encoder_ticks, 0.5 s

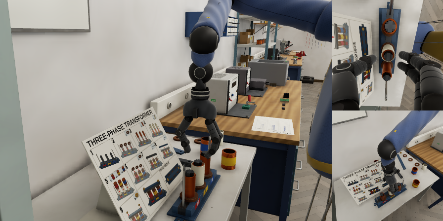R joints 107 10 -112 126 -65 4 13, 508 78 165, -1 0 -100, -98 -18 1, 54, tips 0 -39 176, 15 37 178, -15 37 178. Torso joints 794. Base. Camera 64 910 551, 55 -79 -26, -82 -57 1
3271,2159,772,3478,1313,2089,2193,54,0,-39,176,15,37,178,-15,37,178,794,0,0,2048

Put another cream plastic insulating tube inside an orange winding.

3301,2300,733,3536,1311,2091,2101,54,0,-39,176,15,38,178,-15,37,178,795,0,0,2048
